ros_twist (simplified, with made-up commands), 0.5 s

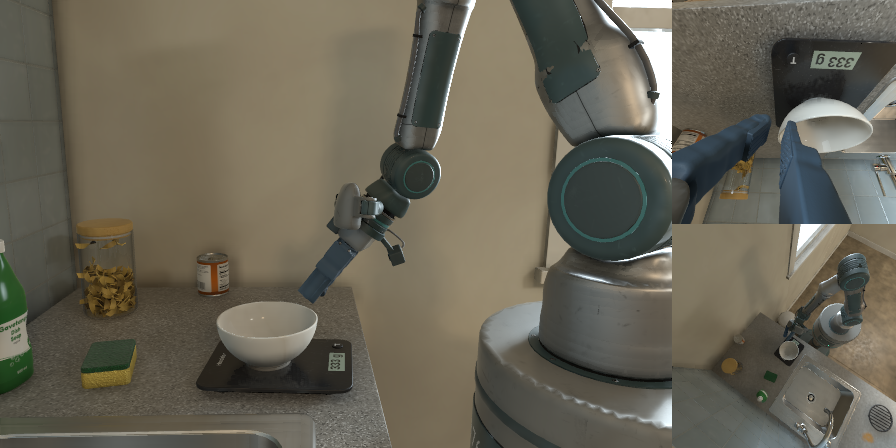R 363 -277 108, 60 -5 -80, 27 95 15, 18. Camera 366 521 376, -5 -98 -19, -100 5 1

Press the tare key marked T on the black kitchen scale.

twist: {linear: {x: -0.064, y: 0.011, z: -0.076}, angular: {x: -0.20, y: 0.22, z: 0.39}}
gripper: {position: 0.000}
